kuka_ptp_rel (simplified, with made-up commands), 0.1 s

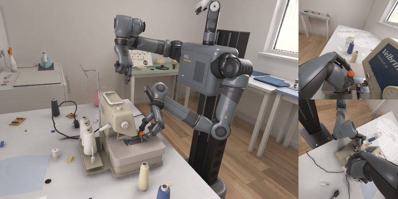R joints 84 52 -53 108 98 -101 -30, 521 -89 1068, 22 -52 -83, -16 82 -55, 0, tips 35 77 95, 30 110 121, 6 40 65, -13 38 60. L joints 8 9 -39 114 -42 -111 144, 510 168 867, 73 3 -69, 18 -97 15, 6, tips 17 -31 123, 25 -62 125, 6 -45 64, -14 -43 56. Torso joints 588. Base. Camera 849 767 1312, -47 -79 -38, -87 49 6

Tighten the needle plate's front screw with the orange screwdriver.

L: PTP_REL {A1 -0.40, A2 0.34, A3 -0.06, A4 0.09, A5 0.20, A6 0.71, A7 0.04}
L: GRIP(0.0)
